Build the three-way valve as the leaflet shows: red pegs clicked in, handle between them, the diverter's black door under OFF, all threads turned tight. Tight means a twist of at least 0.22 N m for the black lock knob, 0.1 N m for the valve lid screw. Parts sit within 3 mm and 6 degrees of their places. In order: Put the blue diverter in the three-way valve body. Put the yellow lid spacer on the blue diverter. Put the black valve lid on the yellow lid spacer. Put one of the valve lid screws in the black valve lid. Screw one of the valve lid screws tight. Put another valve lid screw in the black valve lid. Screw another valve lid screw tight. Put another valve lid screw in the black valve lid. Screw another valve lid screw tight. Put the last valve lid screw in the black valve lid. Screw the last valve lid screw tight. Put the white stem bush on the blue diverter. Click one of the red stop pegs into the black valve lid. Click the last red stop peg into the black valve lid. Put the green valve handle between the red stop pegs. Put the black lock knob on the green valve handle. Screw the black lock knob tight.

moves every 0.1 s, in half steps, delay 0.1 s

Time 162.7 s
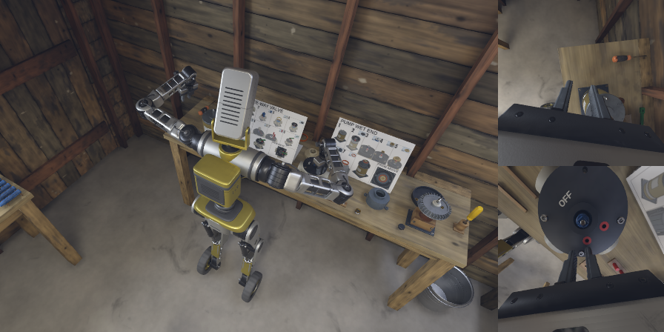C548 R608811518499600500572500569017e609757446 L417761613475593528575500566032e383729547

R500500500500386500500
R500498500500386500500
R500500500500386500500
R500500500500386500500
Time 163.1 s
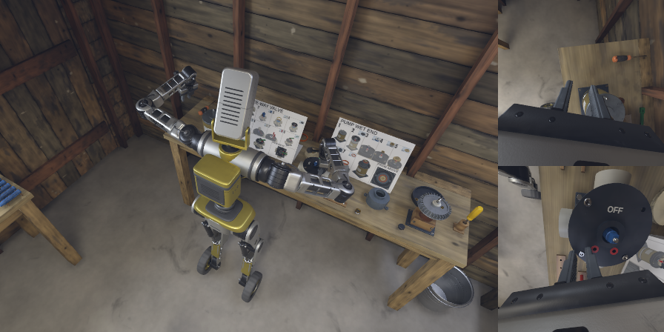C548 R608811518499600500485500599017e610755446 L417761613475593528575500566032e383729547

R500500500500386500500
R500500500500384500500
R500500500500384500500
R500500500500394500483
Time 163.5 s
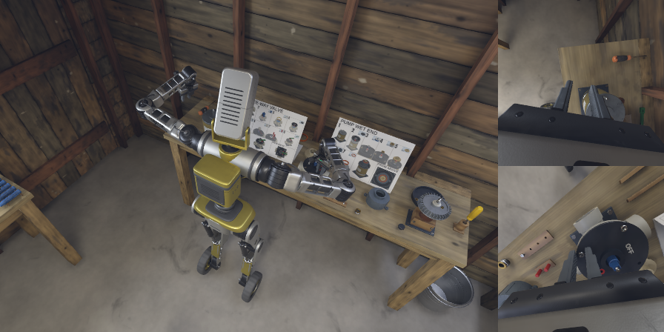C548 R608811518500600499421500561017e610754446 L417761613475593528575500566032e383729547

R500500498500436500500
R500500500500488500500
R500500500500544500500
R500500500500588500500
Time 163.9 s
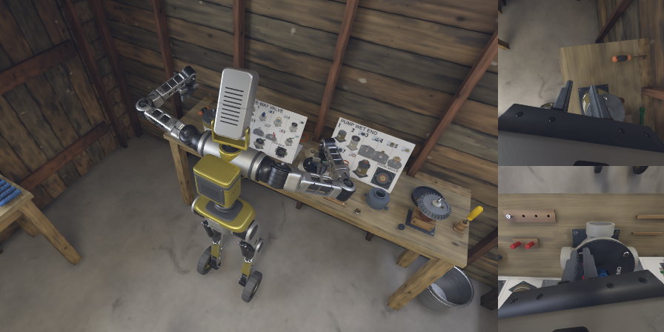C548 R608811518500600499406500533010e611753446 L417761613475593528575500566032e383729547

R500500500500608500500
R500500500500614500500
R500500500500616500500
R502500498500614500500
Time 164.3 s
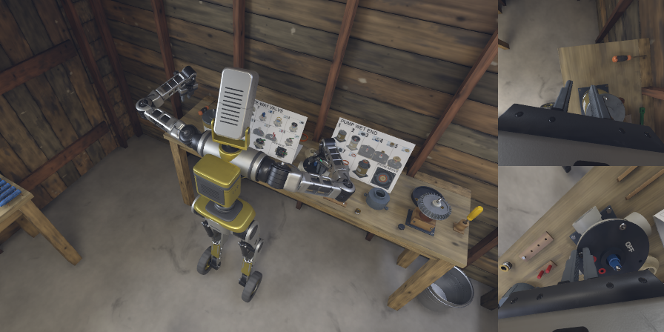C548 R608811518500600500458500591010e610755446 L417761613475593528575500566032e383729547

R502500498500614500500
R502500498500616500500
R503500496500616500500
R503500496500614500500
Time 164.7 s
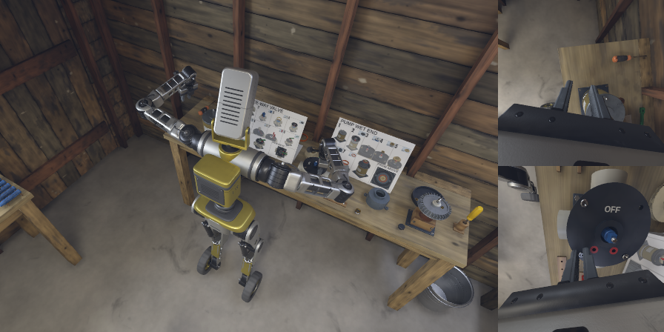C548 R608811519499600501542500591010e609757446 L417761613475593528575500566032e383729547

R501500496498614500500
R501500496498614500500
R501500494498614500500
R501500494498614502500
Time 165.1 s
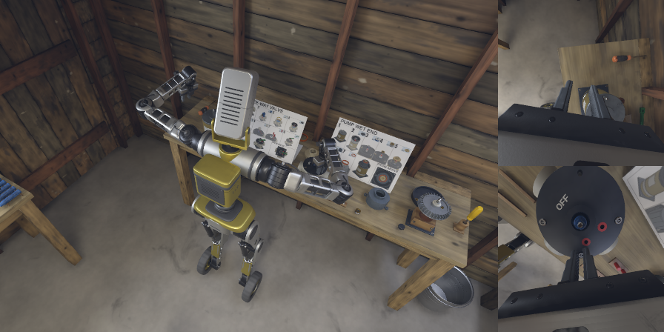C548 R608811519500600502596500528010e609759446 L417761613475593528575500566032e383729547

R499500494498616502500
R499500494498616502500e492518500
R499500494498614502500
R497500493498614502500
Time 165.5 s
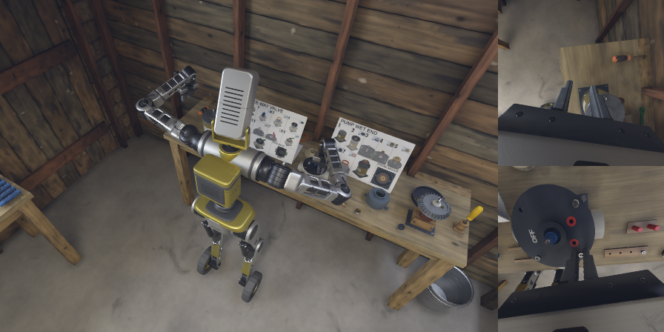C548 R608811519500600502583501445010e607762446 L417761613475593528575500566032e383728547

R497500495498614502500
R497500495498614502500
R497500495498614502500
R497500495500614502500
